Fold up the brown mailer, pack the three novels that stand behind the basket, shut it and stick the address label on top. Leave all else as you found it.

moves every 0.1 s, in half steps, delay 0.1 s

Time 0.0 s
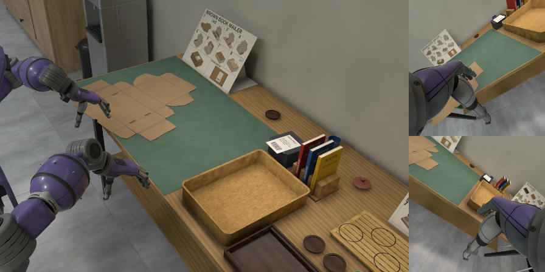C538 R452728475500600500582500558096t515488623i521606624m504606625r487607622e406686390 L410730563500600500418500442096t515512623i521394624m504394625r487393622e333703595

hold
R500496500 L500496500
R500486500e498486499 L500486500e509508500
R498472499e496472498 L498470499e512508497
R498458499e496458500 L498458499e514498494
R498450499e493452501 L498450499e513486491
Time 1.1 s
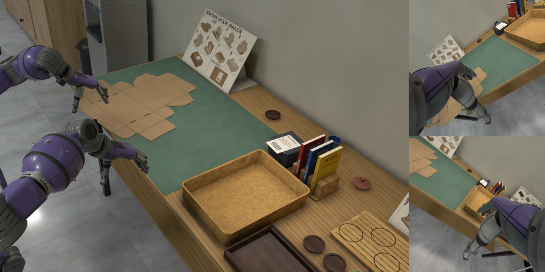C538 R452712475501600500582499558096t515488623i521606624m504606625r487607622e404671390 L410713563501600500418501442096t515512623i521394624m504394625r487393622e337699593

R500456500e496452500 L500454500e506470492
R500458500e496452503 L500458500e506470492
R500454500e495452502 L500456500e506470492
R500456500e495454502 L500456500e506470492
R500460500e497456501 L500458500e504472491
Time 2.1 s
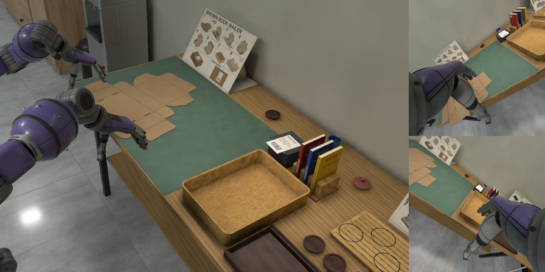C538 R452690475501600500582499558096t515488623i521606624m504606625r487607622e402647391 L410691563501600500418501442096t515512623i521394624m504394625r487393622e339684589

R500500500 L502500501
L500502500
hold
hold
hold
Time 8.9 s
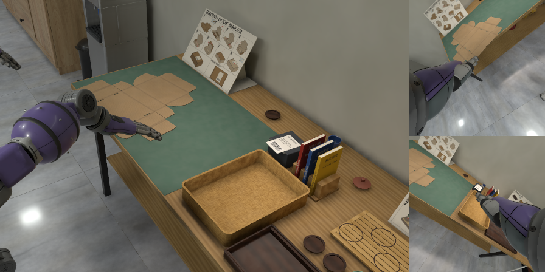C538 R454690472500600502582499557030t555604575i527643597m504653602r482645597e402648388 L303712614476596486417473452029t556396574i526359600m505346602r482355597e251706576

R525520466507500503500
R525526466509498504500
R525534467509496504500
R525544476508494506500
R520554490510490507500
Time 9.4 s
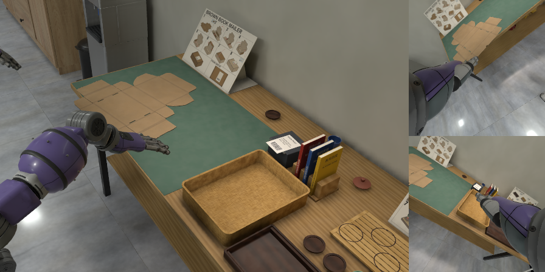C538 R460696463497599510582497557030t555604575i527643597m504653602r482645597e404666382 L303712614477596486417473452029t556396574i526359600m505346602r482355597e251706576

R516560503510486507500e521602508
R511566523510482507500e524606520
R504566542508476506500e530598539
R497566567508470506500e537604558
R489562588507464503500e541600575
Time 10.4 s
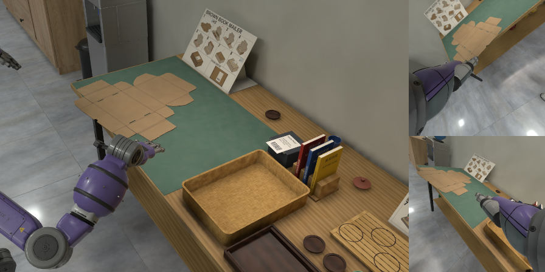C538 R457724495482597517542492590030t555604575i527643597m504653602r482645597e420713410 L303712614476596486417473452029t556396574i526359600m505346602r482355597e251706576

R420490652499454493500
R408484649495460497500
R403478637488472501500
R395474627483480503500e504462635
R391472616479484501500e497450627
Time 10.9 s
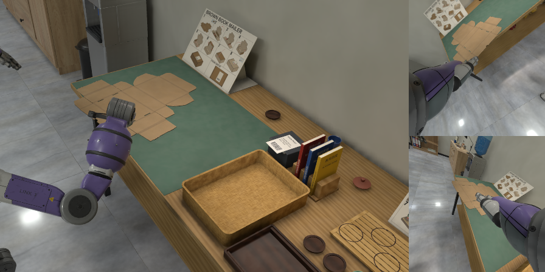C538 R436721533482598506504495600030t555604575i527643597m504653602r482645597e427714447 L303712614476596486417472452029t556396574i526359600m505346602r482355597e251706576

R396474596479486497500e489446615
R404476580480488490500e480448601
R410478568482490487500e476444591
R421482553483494485500e473450574
R432486540485496484500e474454563
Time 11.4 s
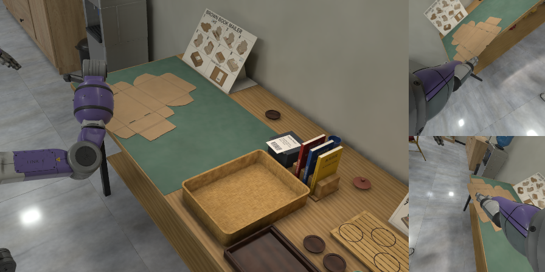C538 R410715557487598485492514599030t555604575i527643597m504653602r482645597e424700476 L303712614476596486417473452029t556396574i526359600m505346602r482355597e251706576

R441486534488498483500e474456554
R455490525491498487500e476468542
R465492518492498489500e478476532 Li500500499
R477496511495500491500e486482520
R488498506 Li500500499
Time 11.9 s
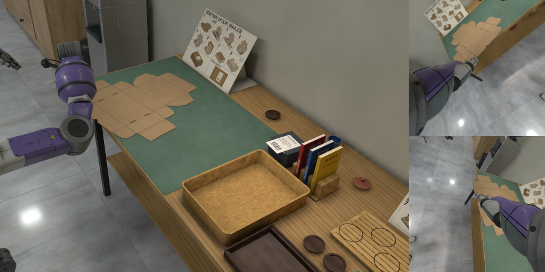C538 R397712565500596474492526596030t555604575i527643597m504653602r482645597e417690489 L303712614476596486417473452029t556396574i526359600m505346602r482355597e251706576

Li500496495
R500500500
hold
hold
Li501497496 E501503
E508521
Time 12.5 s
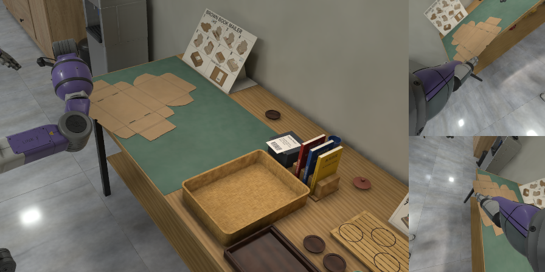C538 R395712565502596473493527596030t555604575i527643597m504653602r482645597e416689491 L303712614476596486417473452029t556396574i526360601m505346602r482355597e251706576

E520549
E531577
E535589
E531579
hold
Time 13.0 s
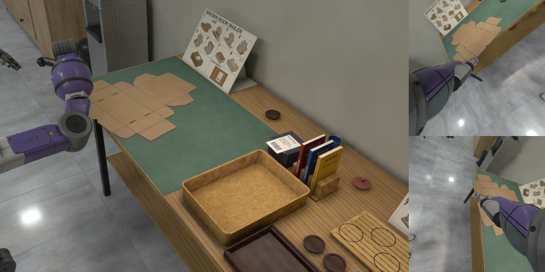C538 R395712565502596473493527596030t555604575i527643597m504653602r482645597e416689491 L303712614476596486417473452029t556396574i527360601m505346602r482355597e251706576

hold
hold
hold
hold
hold
hold
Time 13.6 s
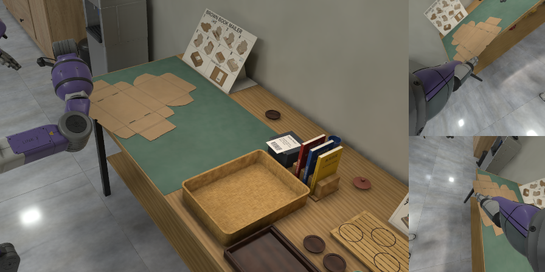C538 R395712565502596473493527596030t555604575i527643597m504653602r482645597e416689491 L303712614476596486417473452029t556396574i527360601m505346602r482355597e251706576

B501501500
B505504497
B512508493
B521514489
B530520485
B538525481
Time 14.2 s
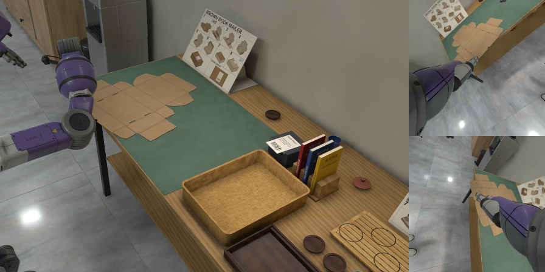C538 R400711570501596473495527596030t555604575i527643597m504653602r482645597e418689494 L309711620476596487416473453029t556396574i527359601m505346602r482355597e254706581

B543528477
B548532475
B552534473
B556537471
B556536471
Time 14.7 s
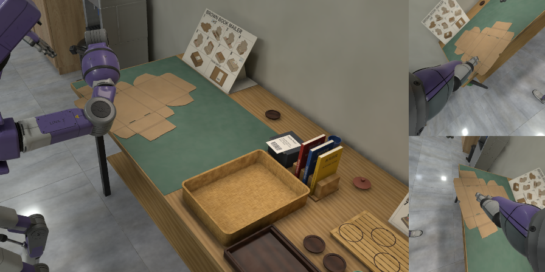C538 R419711589499596473504527596030t555604575i527643597m504653602r482645597e430689510 L333711647475596489412473461029t556396574i527359601m505346602r482355597e274706611

B557537471
B556536471
B553534473
B549532474
B544529477
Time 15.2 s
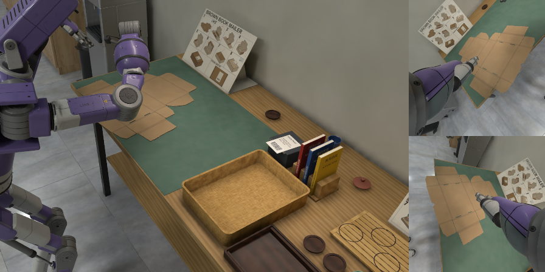C538 R442712607496596473513527595030t555604575i527643597m504653602r482645597e447689530 L362712673474596491409472469029t556396574i527359601m505346602r482355597e302706646

B538525480
B532521483
B524517487
B515511492
B507505496
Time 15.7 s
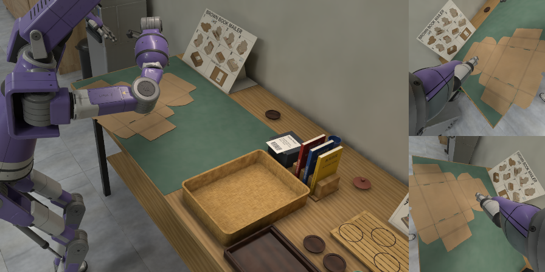C538 R461712620494596473519527594030t555604575i526643597m504653602r482645597e460689541 L385712691473596493407472476029t556396574i527359601m505346602r482355597e323706667

hold
L499498497
hold
hold
hold
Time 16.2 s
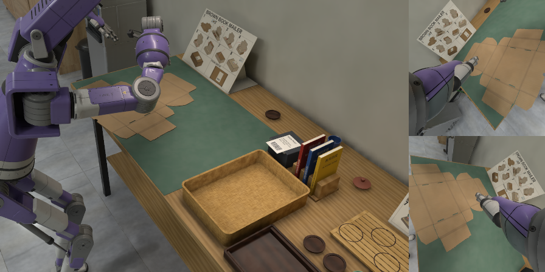C538 R461712620494596473520527594030t555604575i527643597m504653602r482645597e461689542 L386712692473596493407473476029t556396574i527359600m505346602r482355597e325706669

hold
hold
R500546500497500501500e504508489 L500546500499500504500e477506486
R500592500495500502500e503528484 L499592502498500506500e456508474
R500618500495500502500e498550487 L497618501498500506500e454518467
R499616502497500501500e493560491 L497616501e467528467
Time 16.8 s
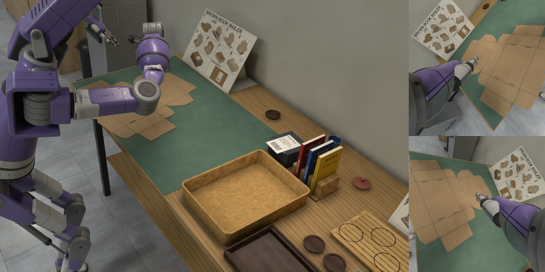C538 R461721620494596471520529594030t555604575i527643597m504653602r482645597e461691541 L386721692471595492407470477029t556396574i527359600m505346602r482355597e321706667

R499614502e491560488 L499614502
R500618500503500499500 L499618502501500496500
R501616503505500498500 L501616503502500494500
R501606503505500498500 L502606501504500495500
R499570502 L500570500
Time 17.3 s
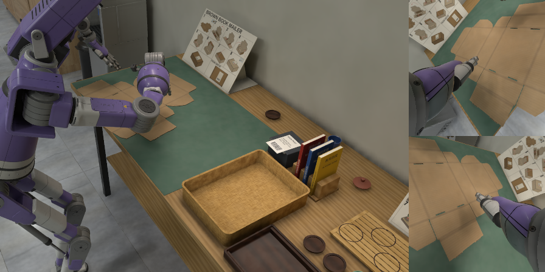C538 R461750620494596471520529594030t555604575i527643597m504653602r482645597e459707538 L386750693471595492407470477029t556396574i527359600m505346602r482355597e314715659

R499526502 L500526500501500496500
hold
hold
hold
Le511522493
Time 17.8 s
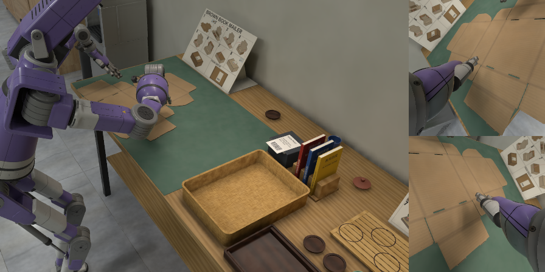C538 R461759621494596473520528594030t555604575i527643597m504653602r482645597e457712537 L386759693473596493407473476029t556396574i527359600m505346602r482355597e313718656

L499500502e523546483
Le535560478
Le540560478
Le544560477
Le548556479
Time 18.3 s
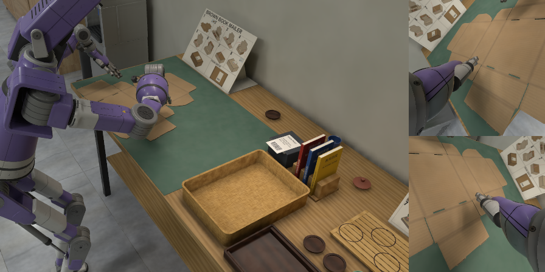C538 R461759621494596473520528594030t555604575i527643597m504653602r482645597e457711537 L386759693474596493407473476029t556396574i527359600m505346602r482355597e319728652

Le542542483
L501500498
hold
hold
hold
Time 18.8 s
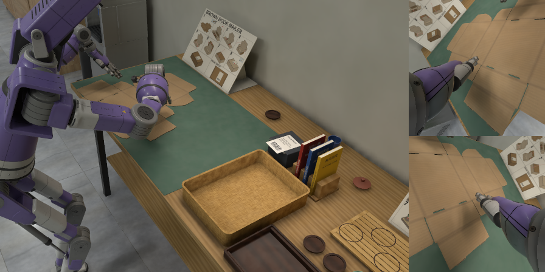C538 R461759621494596473520528594030t555604575i527643597m504653602r482645597e457711537 L386759693474596493407473476029t556396574i527359600m505346602r482355597e327737648

R500528500 L500528500
R500552500 L500554500
R499556497 L500556500
R500540500 L500540500
R500530500 L500530500
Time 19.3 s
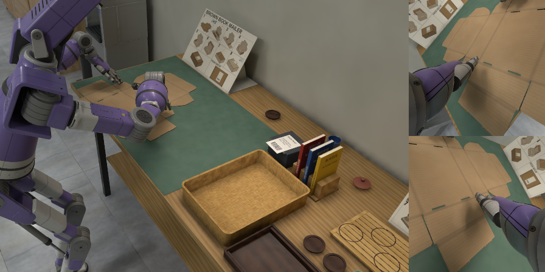C538 R461768620494596472520528594030t555604575i527643597m504653602r482645597e455715537 L386768693473596493407472476029t556396574i527359600m505346602r482355597e326739646

R500528500 L500528500
R500518500 L500518500
Li500500499m499500500
Lm500501500
Li500500499m500502502
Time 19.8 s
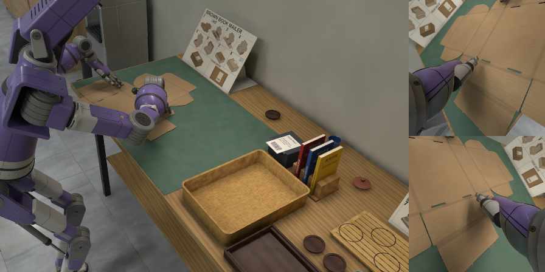C538 R461772621495596474520527594030t555604575i527643597m504654601r482645597e454718536 L386772693475596494407474476029t556396574i527360601m504345600r482355597e325740643

R501504498m500498502 L501504498i500496495
R503508486497500501500 L506506489499502504500
R504510472497502501500 L514508479499504504500m501503503
R507508450497506501500e515502452 L522508463499506504500m502503504
R509506431496508501500 L527506448499508504500m504503504
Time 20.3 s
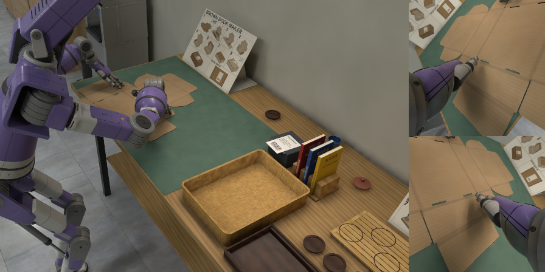C538 R461773617495597475521526594031t555604575i527643597m504656598r482645597e455718533 L388773690475597494406474477029t556396574i526360601m501345599r482355597e325741643

R510504419495508502500 L530506439497510503500m505503504e508514484
R510504412495508502500 L531504435497510503500m506505506
R510504412495508502500m501496506 L532504433496510505500
R507506413495508502500m502495506 L531504435498510506500m505505506
R506504415497510503500m502494508 L533506435499510504500m505505506
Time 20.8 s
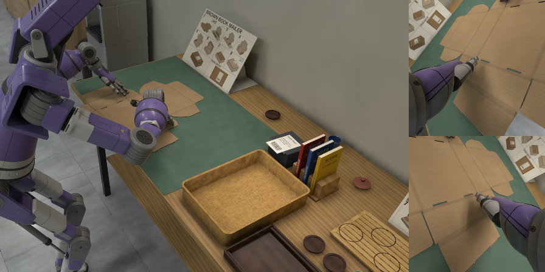C538 R464773597493597475528526593031t555604575i527643597m503657598r482645597e458719514 L395773675475597496405474483029t556396574i526359601m503345600r482355597e327744638

R506506415497508503500m502495506 L531506437496510505500
R508506416495508502500m502495506 L531506437496512505500m505506507
R508504418495508502500m502495506 L531506437496512505500e521512495
R506506417494510504500e490484431 L531506435498510506500e524514493
R505506419494508504500m501495505 L531506437498510506500m504505505e525514496
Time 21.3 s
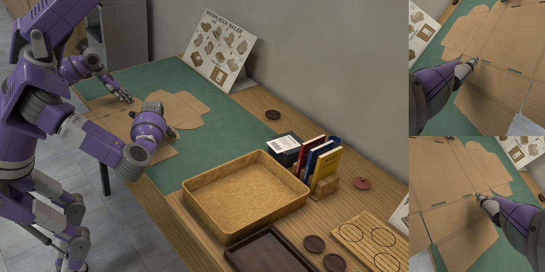C538 R466773577492597477535525590030t555604575i527643597m505653603r482645597e455719493 L404773660475597498404475491029t556396574i526359601m505346601r482355597e329747635

R505506419494508504500m501496504 L531506437498510506500e526512499
R505508419494508504500m501495504 L531506437496512505500e529512497
R504508423492508504500m500497503 L529506440496512505500e529510497
R504508429492508504500m500497502 L527506446498510506500e530510498
R503510444m499497502 L520506456497508508500e526508499
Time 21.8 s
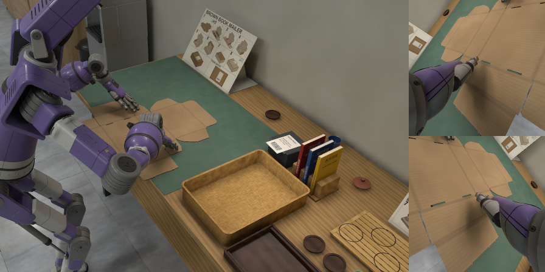C538 R467772558490597478541524588029t555604575i527643597m505652604r482645597e450714475 L411773645476597500403476498028t556396574i526359601m504347602r482355597e334750633

R501510462494504504500m500498500 L513506470497506508500
R500508477m499499499 L506506483
Rm499499499 L501508490m505505505
Rm499497501
Rm499494505
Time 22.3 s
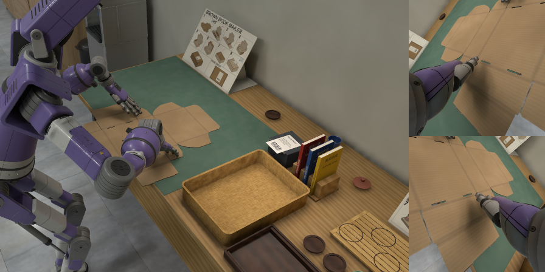C538 R467773551489597477543525587031t555604575i527643597m505655598r482645597e447711468 L414773640475597501403475500029t556396574i526359601m504346601r482355597e337751632

Rm499496504 Lm505505506
Rm499497505e492524506 L499506497m504506506
Rm499497505e480546510 Lm504505506
Rm499496505e470562513
Rm499496506e467564516
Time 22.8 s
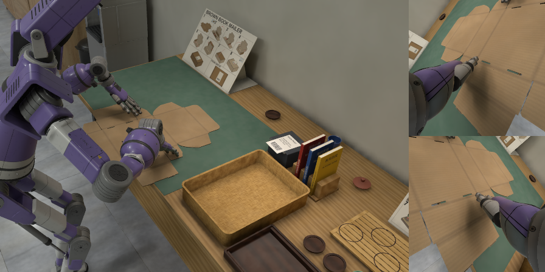C538 R467773551489597477543525587030t555604575i527643597m505655599r482645597e445716469 L414772640475597501403475500029t556396574i526359601m504347602r482355597e337751632

Rm499496506e465566522
Rm499495506e462568529
Re460568535 Lm505506506
R501506498m498495506e458568542
Re455568550
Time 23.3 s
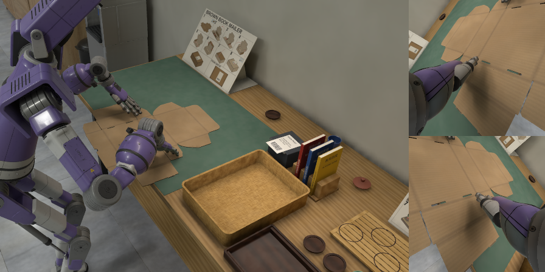C538 R467773551489597478543525587030t555604575i526643597m505654600r482645597e436732473 L414772640475597501403475500029t556396574i526359601m504347602r482355597e337751632

Rm498495506e455562556
Re454560564
Re453556573
Rm499495506e454550577
Rm499494506e468534561 Lm504505506
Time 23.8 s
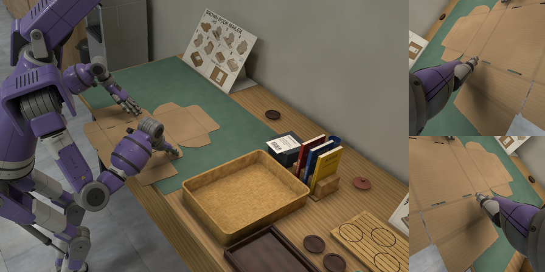C538 R467773551489597478543525587030t555604575i527643597m504654601r482645597e423748486 L414772640475597501403475500028t556396574i526359600m505347602r482355597e337751632

hold
hold
hold
R499484497m499494507 L499486497m504506506
R499464497e530486500 L499468497e518488534
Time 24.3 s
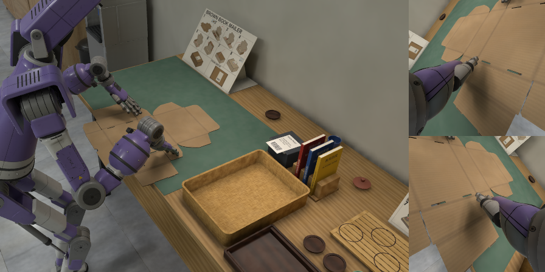C538 R467773551489597478543525587030t555604575i527643597m504654601r482645597e418752494 L414772640475597501403475500029t556396574i526359600m505347602r482355597e337751632

R497460497497498501500m499495505e531482492 L501464503499504504500m502505504e514482543
R488472498500494500500m500503497e520484479 L503472510498506499500m498497496e506482538
R464490494506484500500m501505495e499486455 L511490523497512490500m496494494e496486524
R444502491515474501500m501505495e475490438 L518504538495520483500e487488512
R432508489518470502500 L521514548495524479500
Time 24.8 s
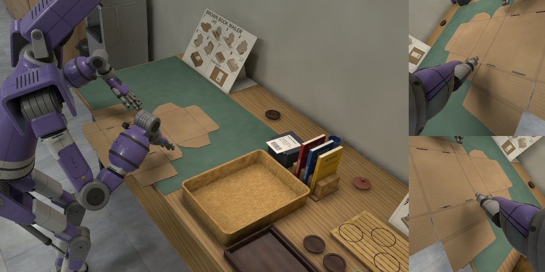C538 R463766550490597478536524590029t555604575i526643597m504652604r482645597e422749489 L416766643478598501403478507028t556396574i526359600m505348603r482355597e339748639

R427510491519468500500 L524516551494526475500
R427512491519466500500 L526518552494526475500
R431512493519466500500 L527520550496526475500
R431512493519466500500 L529520550496526475500
R430512494519466500500 L529522550494528475500
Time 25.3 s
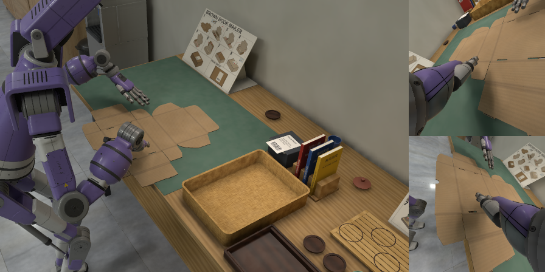C538 R445769549495600493508507599030t555604575i526643597m504653602r482645597e409748475 L423771656499600498405499530029t556396574i526359600m504347602r482355597e337746642

R430514494519466500500 L530522549494526475500
R430514494519466500500e446488468 L530524549494526475500
R429516496519466500500 L532524547495526473500
R432516499519468500500 L532524547497526473500
R439518500517472500500 L532526547496526475500
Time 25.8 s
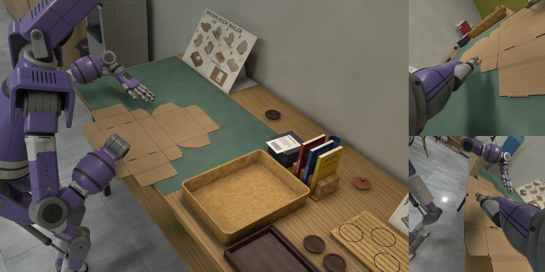C538 R427772548496600509478490597030t555604575i526643597m504653602r482645597e395745466 L432776668521597490417523551029t556396574i526359600m504347602r482355597e344745646

R449520499513478500500 L534526548495528477500
R470528500508486501500 L535528546495528477500
R487534500 L535528546496526475500
R498532499 L528524540497520480500
R500526500 L523520531499516485500
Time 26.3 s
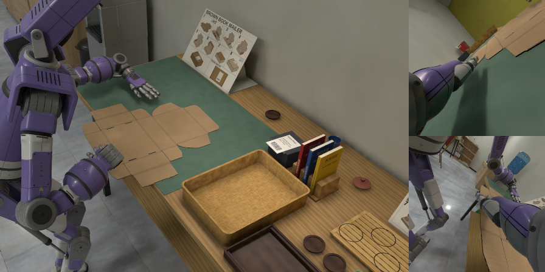C538 R417779548494598517464482592030t555604575i526643597m504653602r482645597e388742462 L441783679538590478439542567029t556396574i526359600m504347602r482355597e362740654

R502522501 L520518528498514487500
R502526501 L516514521500512489500
R502532501 L509506512499506496500
R502536501e490510511
R504540501
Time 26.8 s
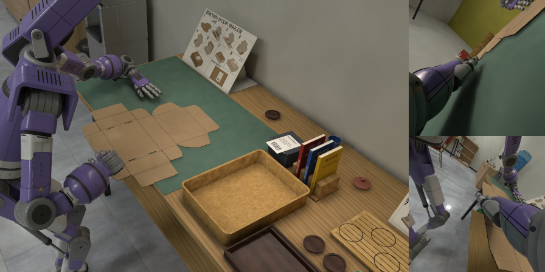C538 R418786549494598517464482592030t555604575i526643597m504654601r482645597e387743463 L446785684543586473450548572029t556396574i526359600m504347602r482355597e379729660

R504534501r500499501 L505502491
L519502471
R500506500 L528502451
Rr500499502 L533500444
L533500444i500500499
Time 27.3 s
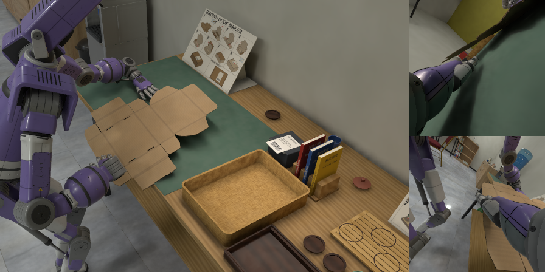C538 R418791549494598517465482592030t555604575i526643597m504653602r482646596e386744464 L449786679543586473449547572029t556396574i526359600m504347602r482355597e377734657

Rr500498503 L534500444
L532500446i500500499
L532500446i501496495
Rr500499501 L526500456
L515500476
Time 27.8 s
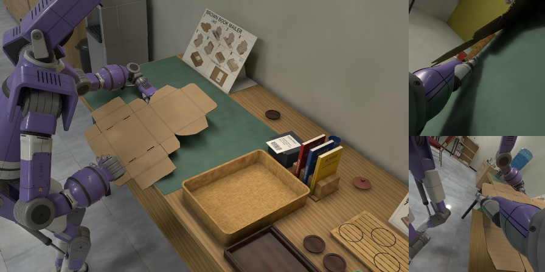C538 R418791549494598517465482592030t555604575i526643597m504653602r482645597e386744464 L458786663543586473449547572028t556396574i526361602m504347602r482355597e375742649

hold
Rr500498502
Rr500498503
R500492500
R499470502498502499500
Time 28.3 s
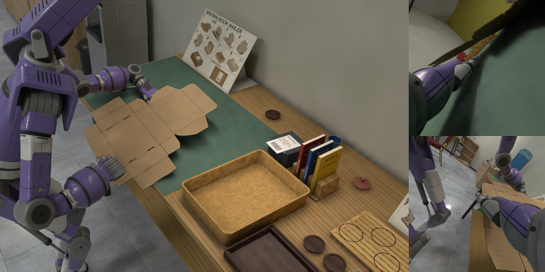C538 R418791549494598517465482592030t555604575i526643597m504653602r482646597e386744464 L459786662543586473449547572028t556396574i527360601m504347602r482355597e375743647

R497452503498506499500r499499501
R496448505500508500500r499499501 Lm500500499
R495450509499510502500r500501498 L500500500
R495458515500512500500r500503496
R498466531502516501500r500503496e487518525 Lm500500501
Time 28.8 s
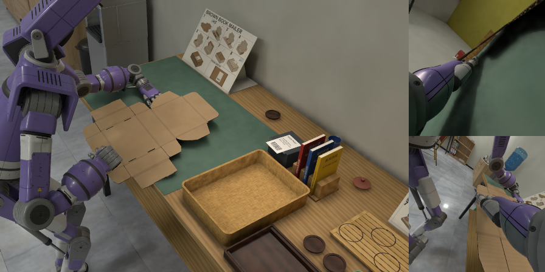C538 R418779550495599516470483594030t555604575i526643597m504653602r482642601e386743463 L459786662543586473449547572028t556396574i527360601m504347602r482355597e375743647

R503472556502522501500r500503497e486534550 Lm500499500
R512478581504528501500e491546575 Lm500500501
R519484598504532501500r500503497e490550594 Lm500499499
R523494603506534500500r500502497e482548604 Lm500500499
R526504600507536498500
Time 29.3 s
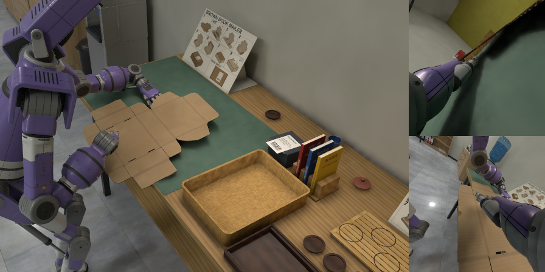C538 R420773568498598519493481598030t555604575i526643597m504653602r483645597e384752477 L459786662543586473449547572029t556396574i527359601m504346602r482355597e375743647

R528514595507536498500e475526589
R525520581507532498500r500501498e492514559 Lm500501500
R519528566507528498500e500508530
R508532539505522498500e501500503 Lm500501501
R499534521505516498500e498496487 Lm500499499
